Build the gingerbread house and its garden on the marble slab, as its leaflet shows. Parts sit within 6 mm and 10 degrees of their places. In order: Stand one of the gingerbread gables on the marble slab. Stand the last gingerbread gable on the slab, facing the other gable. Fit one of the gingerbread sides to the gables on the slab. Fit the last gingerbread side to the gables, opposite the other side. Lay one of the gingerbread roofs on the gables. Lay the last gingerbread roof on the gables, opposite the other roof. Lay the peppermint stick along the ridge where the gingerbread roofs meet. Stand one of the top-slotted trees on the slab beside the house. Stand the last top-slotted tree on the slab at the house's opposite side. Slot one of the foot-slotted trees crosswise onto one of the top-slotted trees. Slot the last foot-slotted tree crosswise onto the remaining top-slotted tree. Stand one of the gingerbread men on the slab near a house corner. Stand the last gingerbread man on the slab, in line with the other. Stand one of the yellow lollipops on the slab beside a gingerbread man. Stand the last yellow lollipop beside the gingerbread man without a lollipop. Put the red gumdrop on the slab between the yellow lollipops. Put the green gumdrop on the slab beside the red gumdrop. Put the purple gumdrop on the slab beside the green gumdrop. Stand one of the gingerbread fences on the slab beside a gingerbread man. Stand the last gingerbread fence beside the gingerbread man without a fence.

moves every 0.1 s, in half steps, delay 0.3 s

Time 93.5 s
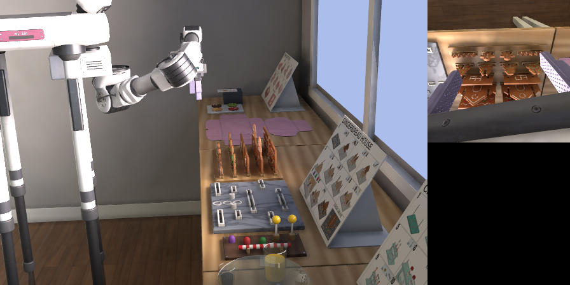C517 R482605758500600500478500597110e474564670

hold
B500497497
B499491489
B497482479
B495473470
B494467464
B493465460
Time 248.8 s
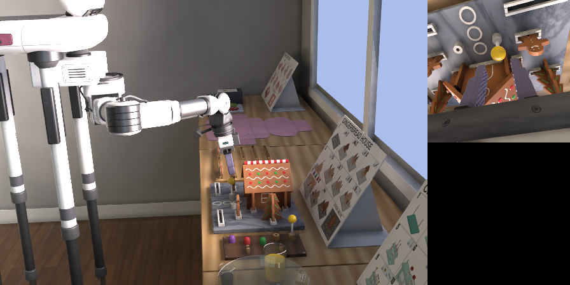C517 R513647665517599501497500600034e441582599

R547484413500512500500
R551504408500514500500
R551518410500512498500
R551522410500512498500
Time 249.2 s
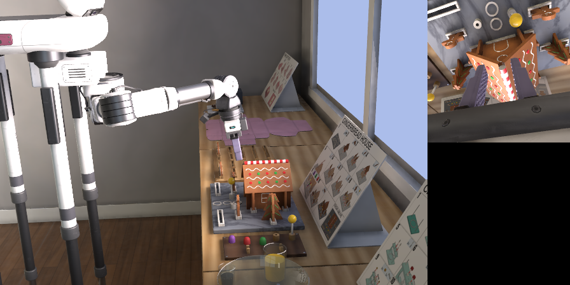C517 R520633652516599500503500600036e437576599

R551522408500514500500
R551522408498514500500
R549524408498512498500
R551524410498512498500
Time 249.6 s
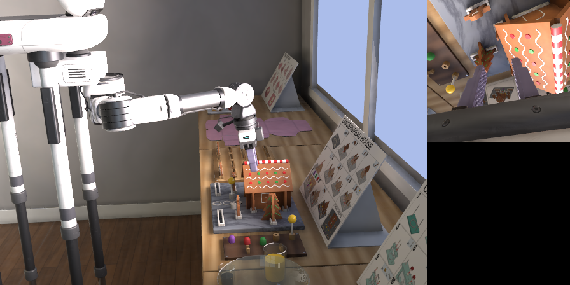C517 R531637633516599499513499599037e437579599

R551524410498512498500
R551522410500512498500
R547526413500512500500
R544534421498512500500
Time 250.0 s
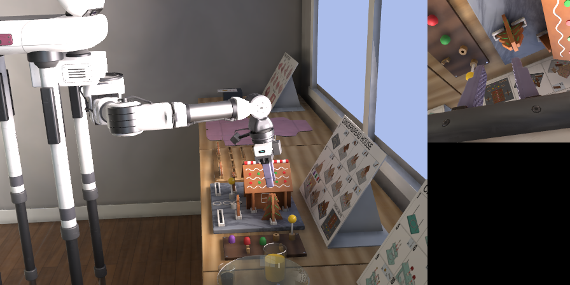C517 R541642613515599497522500598037e442583600

R534538442498508498500
R519540470498504498500
R507530489
hold
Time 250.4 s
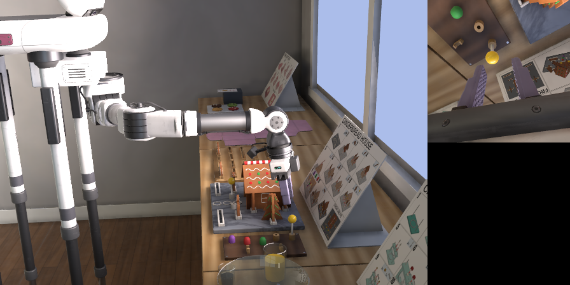C517 R551648595515599496530500595037e451588603

hold
R500500500
hold
R500510500
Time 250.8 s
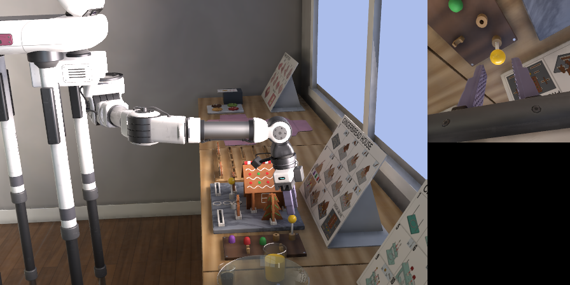C517 R552653593515599495531500595037e453591604

R502526500500502500500
R502536498
R500538498
R500530500500500500494
R500514500
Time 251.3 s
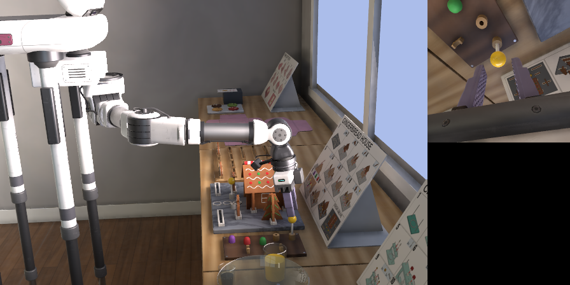C517 R552656593515599495531500595037e453592604

R500504500
R500500500500500500494
R500500500
R500500500500500500494
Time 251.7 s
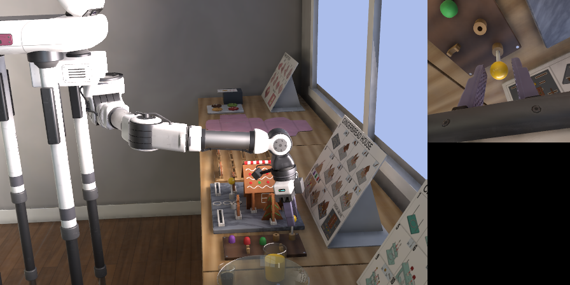C517 R553662593515599495532500595031e454595604

hold
R500500500500500500494
hold
R500500500500500500494
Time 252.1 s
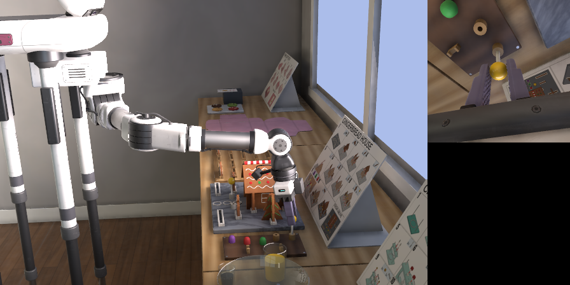C517 R552662593515599495532500595022e454595604

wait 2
R500482500
R498460502
R491436513498498500500
R481428528496494500500
R465440550492490501500e466466486
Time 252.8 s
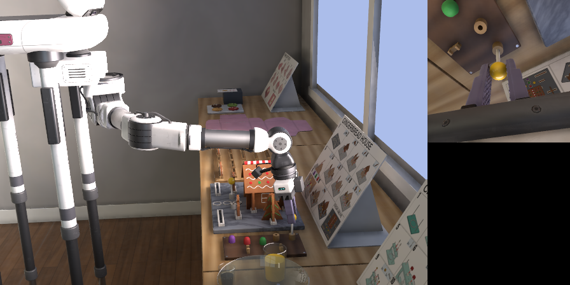C517 R553659593515599495532500595022e454595604

R451462568490488503500
R444478578490486503500
R442484583490486503500
R443488585490486503500
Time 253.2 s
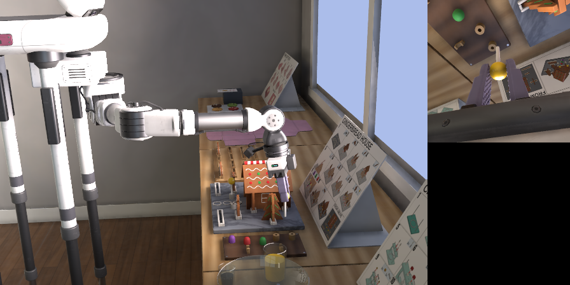C517 R547646601516598491527505596022e449587602

R443488585488484503500
R440486583488484503500
R442486583490486503500
R442486583490486503500
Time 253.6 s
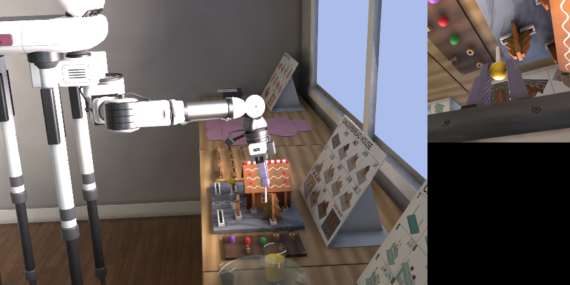C517 R535642618516597484516513598022e440581599

R443490585490486503500
R444502582490486503500
R450520574490486503500e519494508
R469548548e520514502
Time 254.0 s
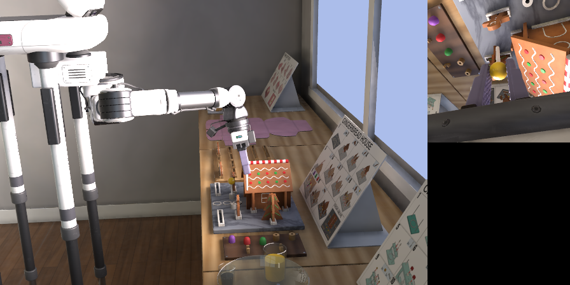C517 R522639636517596478505522597022e437574600

R488572521498496500500e520532498
R497566506e516534498
R498546502
R500522500
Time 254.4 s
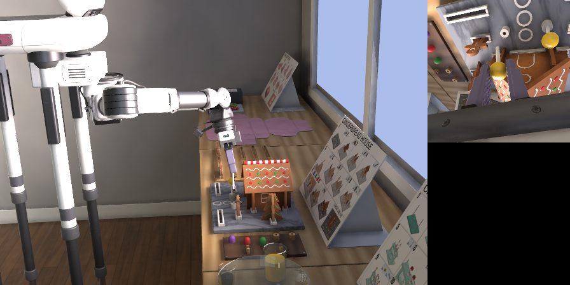C517 R514646648518595474498527596022e439572601

hold
hold
hold
R500506498498500498500
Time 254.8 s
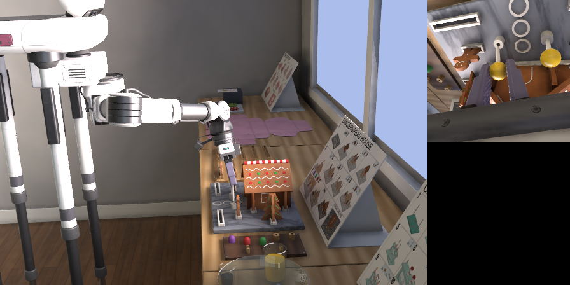C517 R513654649518595474497527596022e442577601

R500512498
R500512498
R500506500
R500504502
R498502504502500500500
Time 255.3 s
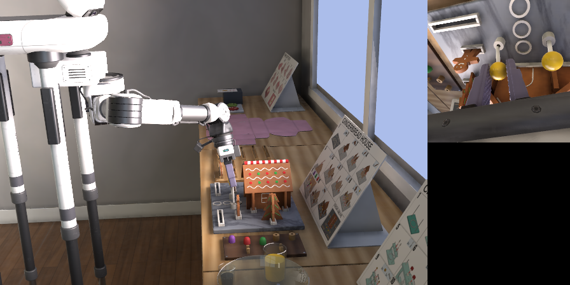C517 R513656649519594473497528596022e442578601

R500502496514500500500
R501502488530500501500
R500506482538500500500
R500510482534500500500
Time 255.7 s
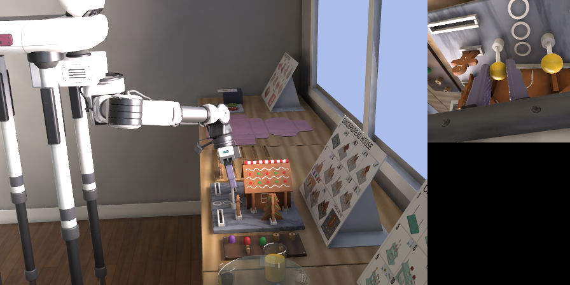C517 R513656649519595474497527596022e442578601

R501512488520500500500
R502514496508500499500
R500512500
hold
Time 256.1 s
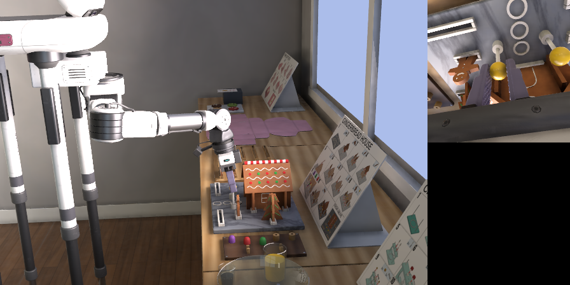C517 R513658646518598498497502600022e430586596

hold
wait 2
R500500500500500500510
R500500500500500500504
hold
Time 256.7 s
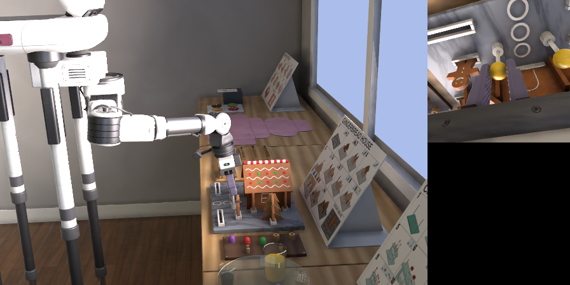C517 R513660645518598500497501600022e428588595

hold
R500500500500500500505
hold
hold
hold
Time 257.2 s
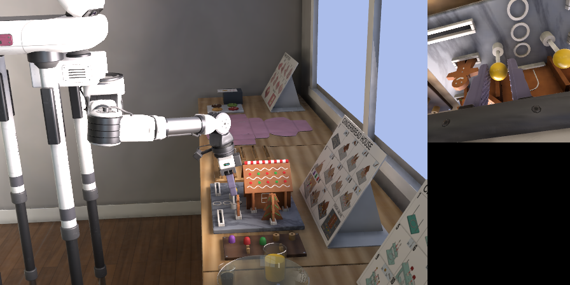C517 R513660645518598500497501600026e428588595

hold
hold
R500496500
R500480500
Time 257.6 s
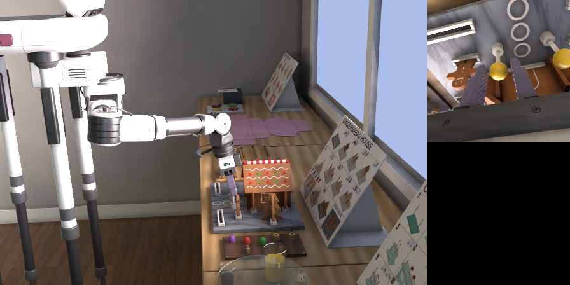C517 R513660645518598500497501600034e428588595

R500462496
R500442486500504498500
R505432467499506494500
R509460437499510490500
R513496410498516484500
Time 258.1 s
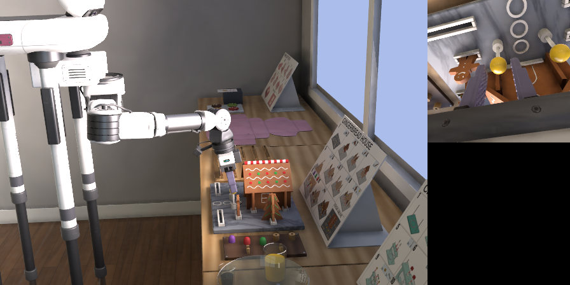C517 R513656645518598500497501600034e428586595

R513520398498518482500e445534492
R513524396496518482500
R513526398496518482500
R513526398496518482500
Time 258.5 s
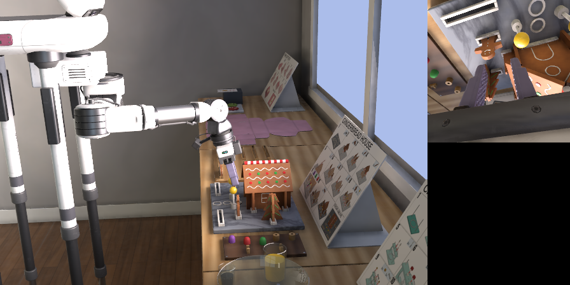C517 R515647633526597497505501600034e419583595

R513526396496518482500
R513528398498516482500
R512534408498516482500
R510538423496514484500e480544502
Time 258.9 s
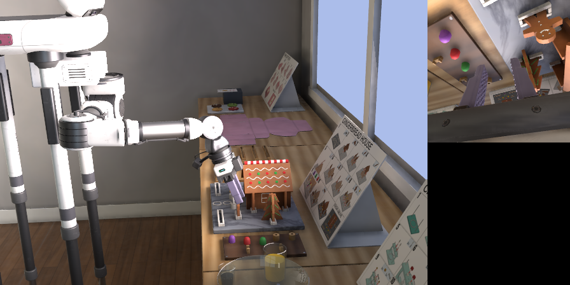C517 R518653611537593491519502598034e409590593

R505538451497508490500e492540503
R502536480
R502522496
R500508500500502500500
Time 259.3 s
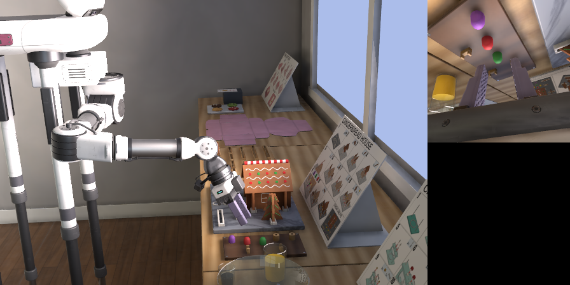C517 R521660591547587485530501595034e403599594

hold
hold
hold
hold
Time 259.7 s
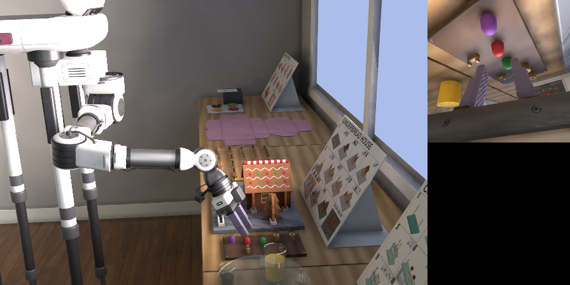C517 R521665588548586484531500595034e403602594

R502514502
R504528502
R504534502502498498500
R502528502502498498495
R500518502500500500500
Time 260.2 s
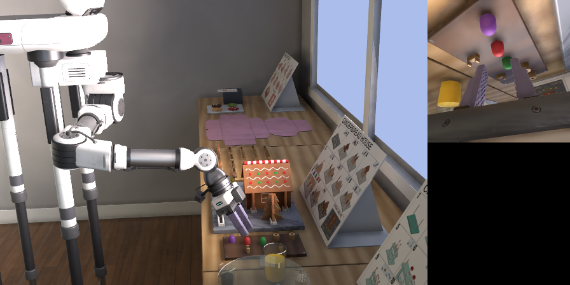C517 R521666588548586484532501595034e403603594

hold
R500502500
R500500500500500500495
hold
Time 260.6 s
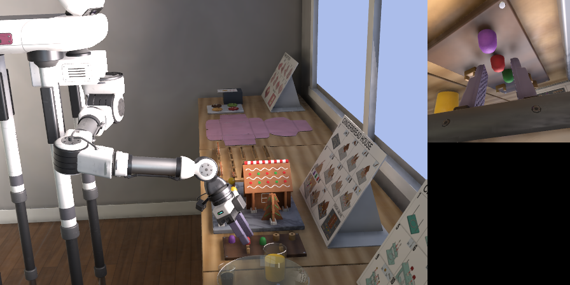C517 R522672589548586485531500595034e404606594

R500500500500500500495
hold
R500500500500500500495
hold
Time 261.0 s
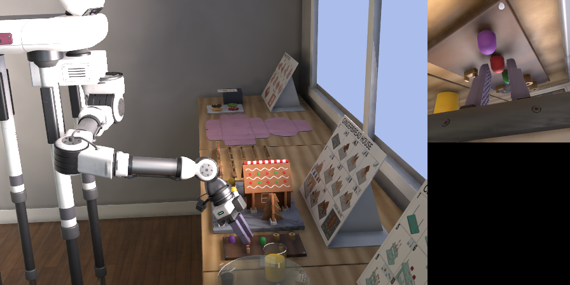C517 R522672589548586484531500595024e404606594

hold
R500482500
R499462506500498500495
R493444527500496500500
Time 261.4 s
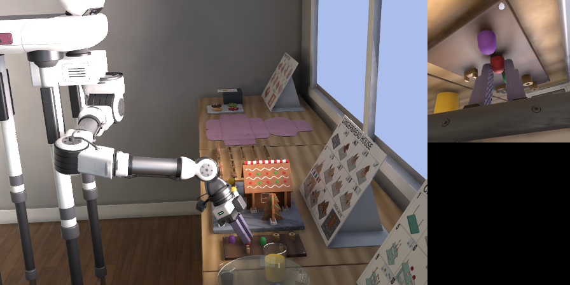C517 R522672589548586484531500595017e404606594

R485440550500492500500
R480450575500490500500e480478500
R474468591500486500500
R474478599500484500500
